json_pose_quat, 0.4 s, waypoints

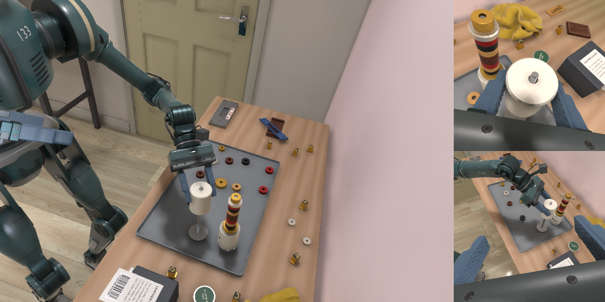R 378 -88 428, 31 77 -56, 94 -17 28, 110. L 557 120 179, 65 -49 -58, -60 -80 0, 54. Base. Camera 804 -300 758, -31 69 -66, 86 49 10
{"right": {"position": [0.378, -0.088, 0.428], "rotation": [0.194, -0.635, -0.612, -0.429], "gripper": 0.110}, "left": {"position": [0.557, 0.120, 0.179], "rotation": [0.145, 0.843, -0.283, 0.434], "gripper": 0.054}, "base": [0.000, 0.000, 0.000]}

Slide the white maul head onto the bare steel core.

{"left": {"position": [0.557, 0.120, 0.094], "gripper": 0.047}}
